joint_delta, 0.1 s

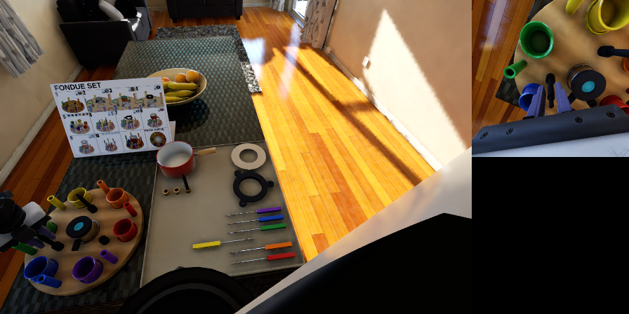R joints -79 79 91 87 100 89 -31, 699 323 819, -1 -1 -100, 39 -92 0, 20. Torso joints 646. Base. Camera 237 -39 1434, 57 -33 -76, -50 -87 0

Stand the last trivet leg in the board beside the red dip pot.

B500500500
